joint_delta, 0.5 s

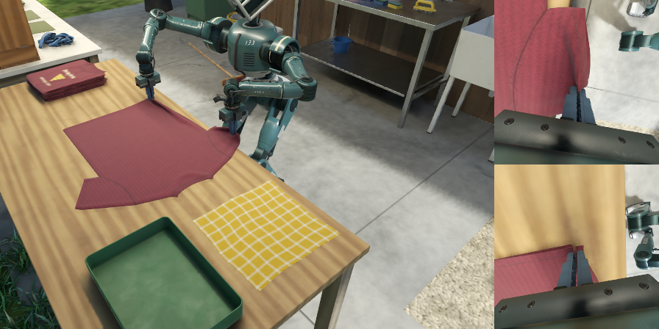R joints 114 45 -124 93 -74 74 -40, 498 -265 28, 0 -1 -100, -99 17 -1, 5. L joints 87 54 -86 104 89 -93 -49, 456 250 27, 0 1 -100, -99 17 0, 3. Torso joints 256. Base. Camera 1451 1177 926, -60 -51 -62, -65 76 0

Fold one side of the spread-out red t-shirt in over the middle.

R524561507637463510585502 L514577486625514504548497 T499 B500500500
